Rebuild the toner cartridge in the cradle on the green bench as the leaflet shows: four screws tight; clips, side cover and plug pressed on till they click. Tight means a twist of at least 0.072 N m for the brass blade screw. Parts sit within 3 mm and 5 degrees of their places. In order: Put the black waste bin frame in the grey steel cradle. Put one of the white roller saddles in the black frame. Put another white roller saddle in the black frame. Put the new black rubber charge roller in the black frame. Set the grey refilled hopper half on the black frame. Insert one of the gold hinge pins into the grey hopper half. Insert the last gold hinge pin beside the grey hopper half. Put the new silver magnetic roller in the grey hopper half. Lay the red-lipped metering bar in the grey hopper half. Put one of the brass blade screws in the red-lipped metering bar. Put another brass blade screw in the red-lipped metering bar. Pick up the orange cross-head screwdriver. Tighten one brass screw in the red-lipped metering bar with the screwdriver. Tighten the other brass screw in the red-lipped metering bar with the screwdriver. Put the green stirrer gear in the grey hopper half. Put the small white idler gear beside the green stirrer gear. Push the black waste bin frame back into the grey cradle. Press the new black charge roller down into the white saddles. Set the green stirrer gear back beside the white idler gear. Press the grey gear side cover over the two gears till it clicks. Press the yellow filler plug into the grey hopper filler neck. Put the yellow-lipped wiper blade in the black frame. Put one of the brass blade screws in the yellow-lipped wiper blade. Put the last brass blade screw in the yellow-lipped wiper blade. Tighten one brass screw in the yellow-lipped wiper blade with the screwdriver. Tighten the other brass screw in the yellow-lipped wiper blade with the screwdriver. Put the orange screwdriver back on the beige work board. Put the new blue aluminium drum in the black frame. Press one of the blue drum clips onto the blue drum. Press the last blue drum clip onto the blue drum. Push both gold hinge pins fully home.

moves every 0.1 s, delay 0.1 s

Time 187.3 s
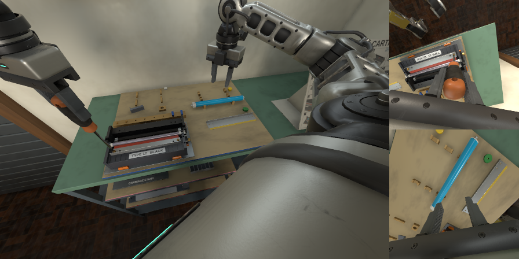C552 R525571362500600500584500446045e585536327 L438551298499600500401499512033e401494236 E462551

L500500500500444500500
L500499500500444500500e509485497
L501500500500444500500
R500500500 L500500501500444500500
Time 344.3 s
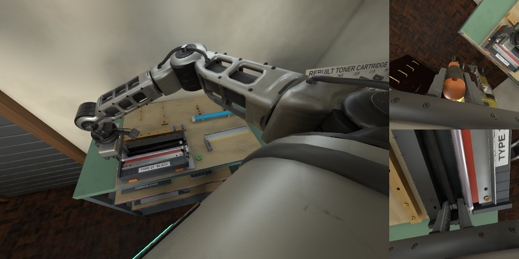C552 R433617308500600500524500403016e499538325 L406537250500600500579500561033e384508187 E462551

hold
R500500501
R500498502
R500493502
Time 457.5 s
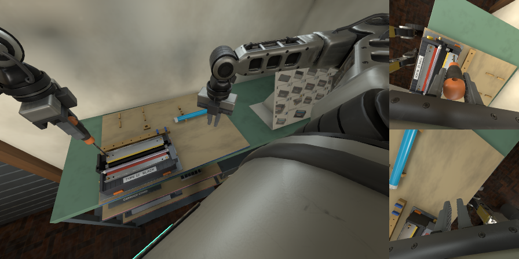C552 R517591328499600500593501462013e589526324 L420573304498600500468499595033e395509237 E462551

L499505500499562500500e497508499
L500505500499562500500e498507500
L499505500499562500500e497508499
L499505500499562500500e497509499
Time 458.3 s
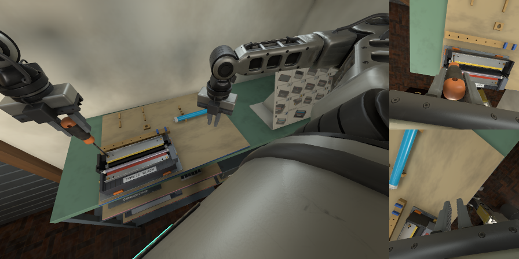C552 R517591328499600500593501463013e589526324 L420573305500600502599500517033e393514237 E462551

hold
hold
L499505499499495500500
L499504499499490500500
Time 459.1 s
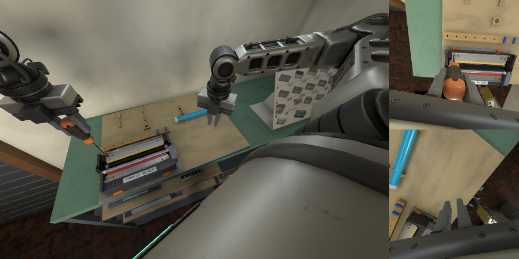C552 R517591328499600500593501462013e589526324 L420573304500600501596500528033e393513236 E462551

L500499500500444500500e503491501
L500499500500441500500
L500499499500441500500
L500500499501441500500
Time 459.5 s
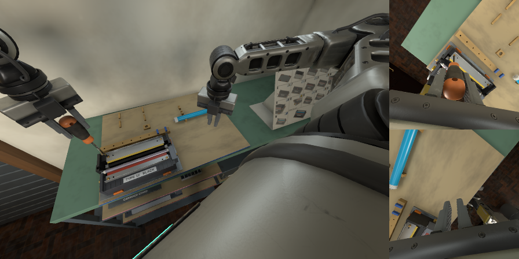C552 R517591328499600500593501462013e589526324 L420572304498600501544500590033e394510237 E462551

L500500500501441500500
L501500500500441500500e504491501
L501500500500440500500
L501500500500440500500
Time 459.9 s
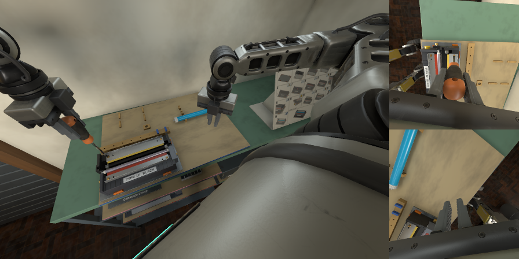C552 R517591328499600500593501462013e589526324 L420572304498600500460500592033e396507237 E462551

L500500500500441500500
L500499500501441500500e504490500
L500499500501441500500
L501499500500441500500
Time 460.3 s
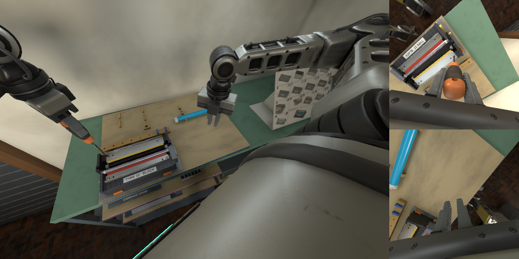C552 R517591328499600500593501463013e589526324 L420572304499600499404499528033e397504237 E462551

L501500500500441500500
L500500501500441500500e507488501
L500500500500441500500
L500499500500440500500
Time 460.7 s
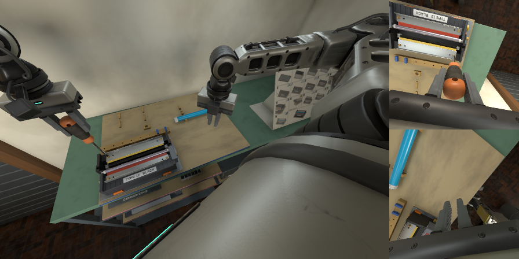C552 R517591328499600500593501463013e589526324 L420572304500600499417500444033e400499238 E462551

L501500501500441500500
L500500501500441500500
L499500500500441501500
L499499500500445500500
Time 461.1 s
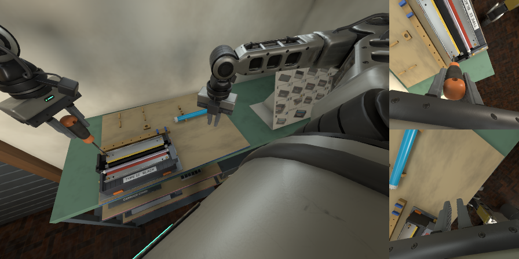C552 R517591328499600500593501463013e589526324 L420572304501600500490500401033e402495238 E462551

L500500500500465500500
L500500500500487500500
hold
L500499500500500500500
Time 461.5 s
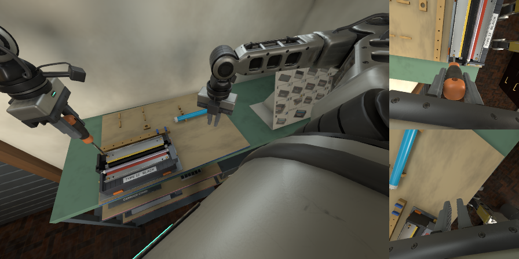C552 R517591328499600500593501463013e589526324 L420572304501600500531500405033e404493238 E462551

L500500500
L500504500
L500508500500504500500
L500507500500524500500e498505502
L500505499499547500500
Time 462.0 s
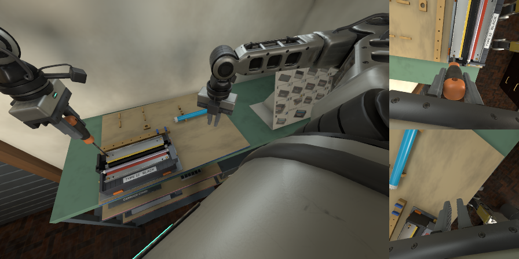C552 R517591328499600500593501462013e589526324 L420573305501600500526500403033e403494238 E462551

L500505499499559500500
L500505499499561500500
L500505499499561500500
L500505499499561499500
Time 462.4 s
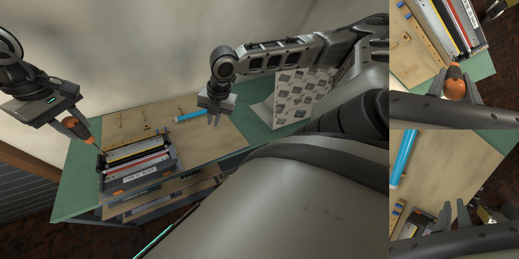C552 R517591328499600500593501462013e589526324 L420573304500600499445499416033e400499239 E462551

L499505499499562499500e494511499
L499505498499562499500e495509499
L500505498499561500500
L500505499499561500500
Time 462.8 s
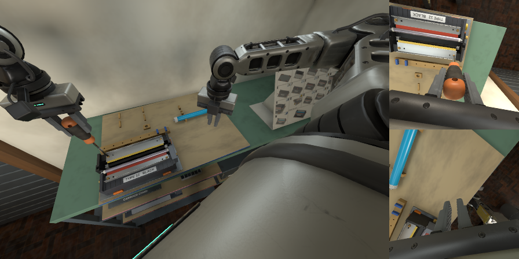C552 R517591328499600500593501463013e589526324 L420573304499600499400499490033e398503238 E462551

L499505499499562500500
L499505499499562499500
L499505499499562499500e496509499
L499505499499562500500e496508499
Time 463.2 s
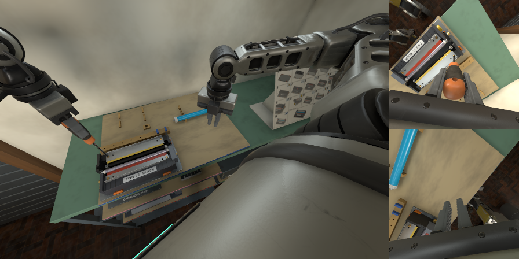C552 R517591328499600500593501463013e589526324 L420573304498600500430499571033e396507238 E462551

L499505499499562500500e496509499
L499505500499562500500e496510499
L499505500499562500500e497509500
L500505500499562500500
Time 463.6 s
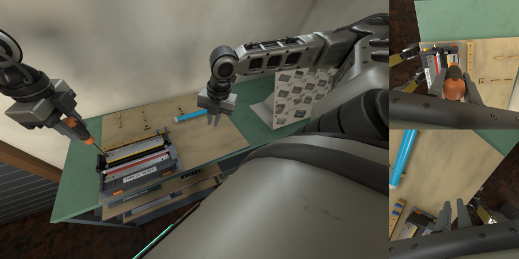C552 R517591328499600500593501462013e589526324 L420573304498600501511499599033e394510237 E462551

L500505500499563500500
L500505500499563500500
L499505500499562500500
L500505500499558500500e499506501
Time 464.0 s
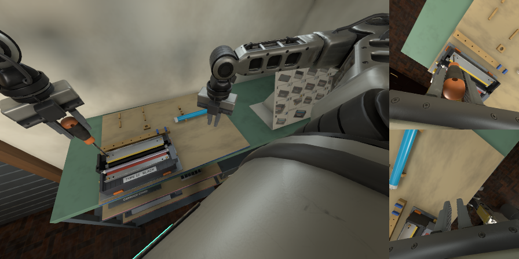C552 R517591328499600500593501462013e589526324 L420573304499600502585500553033e393514237 E462551

L500505500499538500500
L500505499499516500500
hold
hold
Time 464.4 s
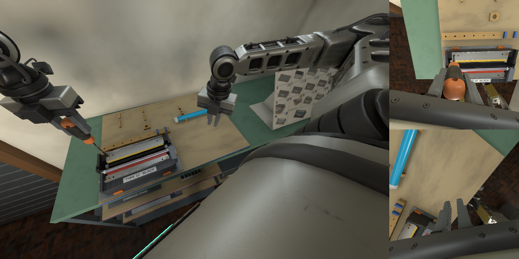C552 R517591328499600500593501463013e589526324 L420573304500600502599500513033e393514236 E462551

L500505499499496500500
L500504499499490500500
L500498499499492500500
L500492500499496500500
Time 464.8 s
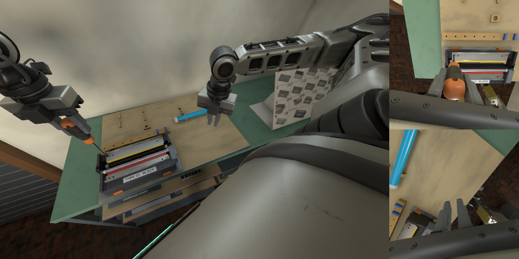C552 R517591328499600500593501463013e589526324 L420573304500600502598500521033e393514236 E462551

L502491500499494500500
L505495502500488500500
L507499504500479500500
L510499505500471499500
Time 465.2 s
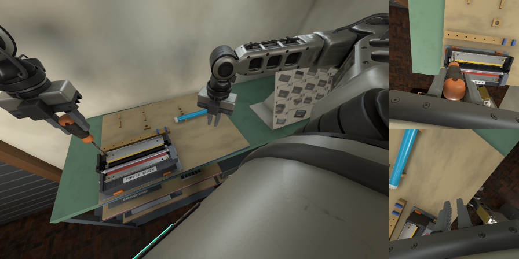C552 R517591328499600500593501463013e589526324 L421571305499600501594500534033e395512238 E462551

L514498506500462499500
L517498507501454500500e509491508
L518499507500449500500e512489511
L519498507500447499500
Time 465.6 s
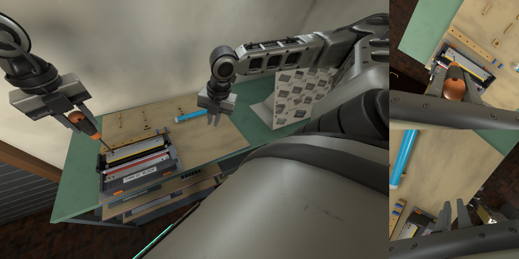C552 R517591328499600500593501462013e589526324 L427570307499600501558500581033e399509242 E462551

L519498508500446499500
L519498508500446499500
L519498508500446499500
L519499508500446500500e516489511
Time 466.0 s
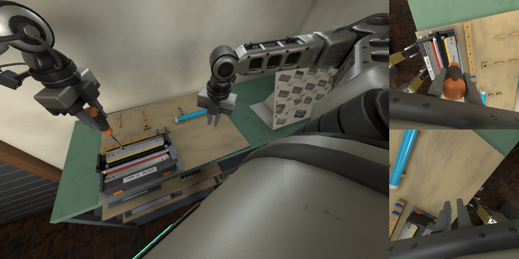C552 R517591328499600500593501462013e589526324 L435570311500600500483500599033e404506247 E462551

L519498508500446500500
L519498508500446500500
L519498508500446499500
L519499508500446499500
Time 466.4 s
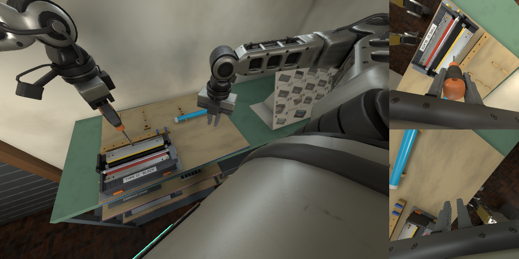C552 R517591328499600500593501463013e589526324 L444569314500600500418500557033e411502251 E462551

L519498508500446500500e521489510
L519498508500446500500e522488509
L519498508500446500500
L519498508499446500500
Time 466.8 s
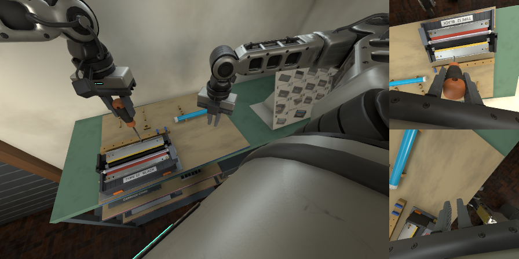C552 R517591328499600500593501463013e589526324 L452568318501600500402501480033e420498255 E462551

L519498508499446500500
L520498508500446500500
L518498508500448500500
L517498507500452500500
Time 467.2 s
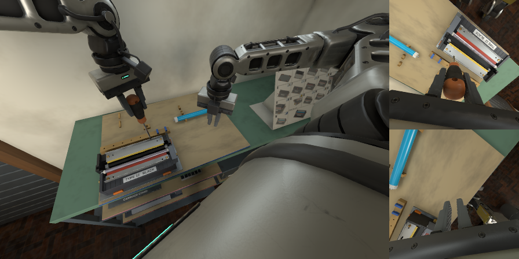C552 R517591328499600500593501463013e589526324 L460568321500600500445500416033e430495259 E462551

L514499506500459500500
L511500505500468500500e510502505
L507505503500479499500
L504510501500488499500
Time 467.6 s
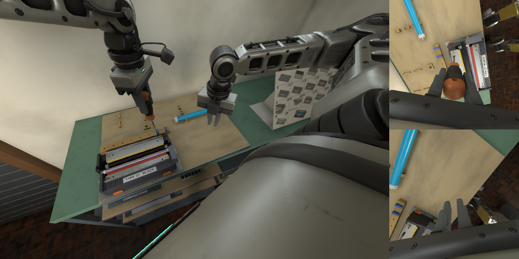C552 R517591328499600500593501463013e589526324 L465568324501600500497500400033e435495261 E462551

L502508500
hold
L500499500500500500500
hold
